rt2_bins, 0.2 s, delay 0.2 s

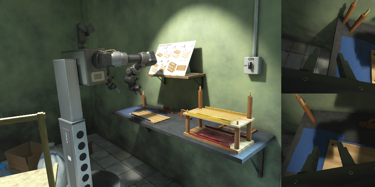R 530 -114 993, 65 16 -74, 24 -97 0, 44. L 530 192 992, 66 -9 -74, -14 -99 0, 44. Base. Camera -835 -1441 1368, 71 68 -19, 68 -73 -6

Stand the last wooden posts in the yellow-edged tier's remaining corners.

0 128 128 116 128 128 128 153 128 128 115 128 128 128 153 128 128 128
